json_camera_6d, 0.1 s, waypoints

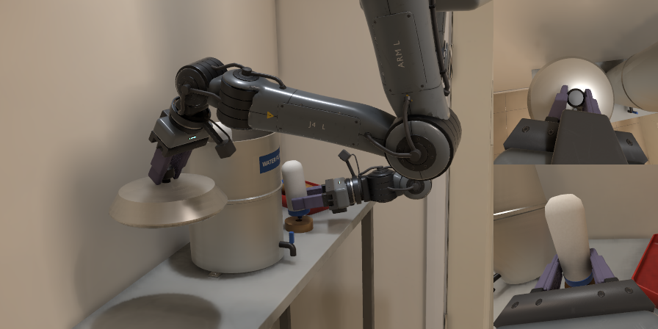R 123 86 1703, -98 17 14, 9 -27 96, 51. L -147 14 1258, -36 71 61, 68 -24 69, 31. Base. Camera 1323, -6 -96 -27
{"right": {"position": [0.123, 0.086, 1.703], "rotation": [-0.203, -0.948, -0.247, 0.088, -0.269, 0.959], "gripper": 0.051}, "left": {"position": [-0.147, 0.014, 1.258], "rotation": [-0.631, -0.666, 0.398, 0.685, -0.237, 0.689], "gripper": 0.031}, "base": [0.000, 0.000, 0.000]}

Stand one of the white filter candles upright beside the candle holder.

{"right": {"position": [0.117, 0.084, 1.704], "rotation": [-0.148, -0.953, -0.264, 0.088, -0.278, 0.956], "gripper": 0.042}, "left": {"position": [-0.148, 0.012, 1.258], "rotation": [-0.631, -0.667, 0.397, 0.685, -0.237, 0.689], "gripper": 0.000}, "base": [0.000, -0.001, 0.000]}
